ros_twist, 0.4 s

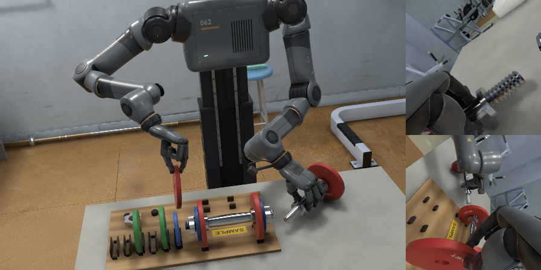R 477 -222 1025, 42 -6 -91, 25 97 5, 0, tips 16 35 123, 24 57 125, 6 45 64, -13 42 57. L 538 142 880, -1 21 -98, -75 -65 -13, 8, tips 17 -34 122, 25 -58 124, 6 -59 124, -14 -66 121. Base. Camera 1742 -210 1775, -89 5 -46, 11 99 -9

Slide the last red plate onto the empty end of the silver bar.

right_twist: {linear: {x: -0.022, y: 0.277, z: -0.019}, angular: {x: -0.10, y: 0.00, z: 0.00}}
right_gripper: {position: 0.000}
right_thumb: {thumb_x: 0.000, thumb_y: 0.000, thumb_z: 0.000}
right_index: {index_x: 0.000, index_y: 0.000, index_z: 0.000}
right_middle: {middle_x: 0.000, middle_y: 0.000, middle_z: 0.000}
right_ring: {ring_x: 0.000, ring_y: 0.000, ring_z: 0.000}
left_twist: {linear: {x: -0.066, y: -0.033, z: 0.022}, angular: {x: -0.11, y: -0.17, z: -0.71}}
left_gripper: {position: 0.000}
left_thumb: {thumb_x: 0.000, thumb_y: 0.000, thumb_z: 0.000}
left_index: {index_x: 0.000, index_y: 0.000, index_z: 0.000}
left_middle: {middle_x: 0.000, middle_y: 0.000, middle_z: 0.000}
left_ring: {ring_x: 0.000, ring_y: 0.000, ring_z: 0.000}
cmd_vel: {linear: {x: 0.000, y: 0.000}, angular: {z: 0.005}}
